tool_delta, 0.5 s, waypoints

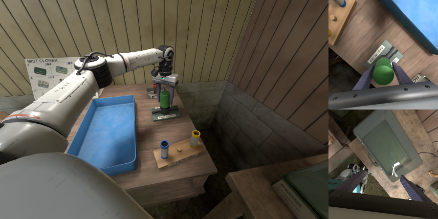R 466 140 -93, 0 100 0, 82 0 -58, 128. L 5 369 548, 0 100 0, -89 0 45, 65. Base. Head 35 38. Camera 1323, 0 62 79, 100 0 0

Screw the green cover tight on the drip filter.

R500500500 L500500500500500373500 B500500500
